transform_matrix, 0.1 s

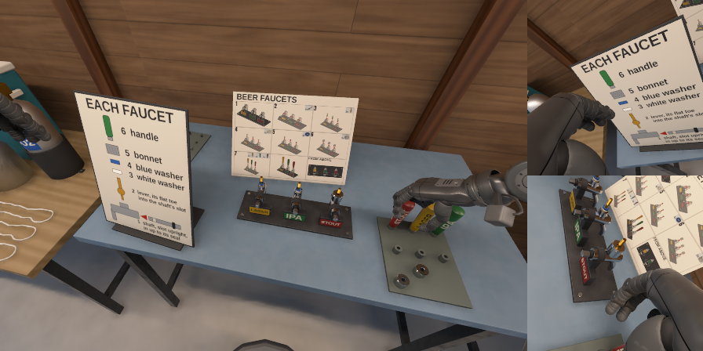R 307 -402 172, -6 2 -100, 85 52 -4, 38, tips 15 20 124, 24 73 125, 7 74 125, -10 41 66, -21 39 60. L 340 269 424, 0 0 -100, -100 0 0, 96, tips 15 12 123, 21 -106 124, 4 -106 125, -13 -107 122, -28 -104 102. Base. Head -9 45. Camera 70 -14 620, 69 -11 -71, -16 -99 0
right matrix: -0.518 0.853 -0.055 0.307 0.854 0.520 0.022 -0.402 0.048 -0.036 -0.998 0.172; gripper: 0.038; thumb: 0.015 0.020 0.124; index: 0.024 0.073 0.125; middle: 0.007 0.074 0.125; ring: -0.010 0.041 0.066; little: -0.021 0.039 0.060
left matrix: 0.001 -1.000 0.001 0.340 -1.000 -0.001 -0.003 0.269 0.003 -0.001 -1.000 0.424; gripper: 0.096; thumb: 0.015 0.012 0.123; index: 0.021 -0.106 0.124; middle: 0.004 -0.106 0.125; ring: -0.013 -0.107 0.122; little: -0.028 -0.104 0.102
base: 0.000 0.000 0.000
head: -0.163 0.794

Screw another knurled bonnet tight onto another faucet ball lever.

right matrix: -0.659 0.751 -0.040 0.282 0.751 0.660 0.012 -0.422 0.035 -0.022 -0.999 0.151
left matrix: 0.001 -1.000 0.000 0.340 -1.000 -0.001 -0.003 0.269 0.003 0.000 -1.000 0.424
